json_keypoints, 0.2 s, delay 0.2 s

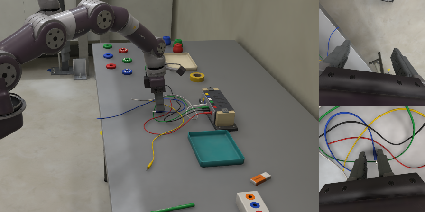R 602 -359 28, 8 -11 -99, -84 -54 -1, 26. L 411 -52 213, 0 0 -100, 0 100 0, 94. Camera -587 -1028 727, 77 44 -46, 51 -86 3
{"right": {"points": [592.5, -346.3, 146.8, 621.3, -346.6, 28.0, 582.2, -371.7, 27.7]}, "left": {"points": [411.1, -52.2, 333.5, 410.8, 5.0, 213.6, 410.8, -109.0, 213.4]}}

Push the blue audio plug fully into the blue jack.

{"right": {"points": [586.2, -349.5, 140.1, 611.4, -352.1, 21.3, 579.0, -372.5, 21.0]}, "left": {"points": [411.2, -52.3, 333.3, 411.1, 4.9, 213.4, 411.1, -109.1, 213.3]}}
